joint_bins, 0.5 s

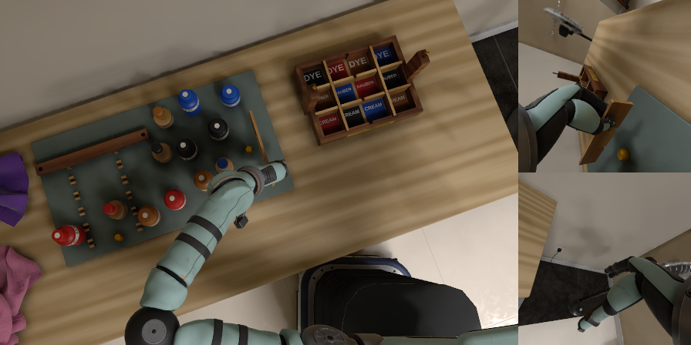R joints 126 121 -97 130 -124 89 -152, 418 -404 1052, 0 0 -100, 96 -30 0, 81, tips 13 -10 103, 18 89 104, 3 90 105. L joints 41 103 -44 119 124 -37 -49, 458 333 881, 29 10 -95, -33 95 0, 1, tips 13 -32 104, 18 -46 105, 4 -46 105. Torso joints 181. Base. Camera 315 356 1978, 12 0 -99, 1 -100 0

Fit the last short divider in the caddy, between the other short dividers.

128 128 128 128 128 128 128 255 128 128 128 128 128 128 128 128 128 139 144 141 130 156 108 132 0 128 128 128 128 127 128 128 128 128 128 128 128 128
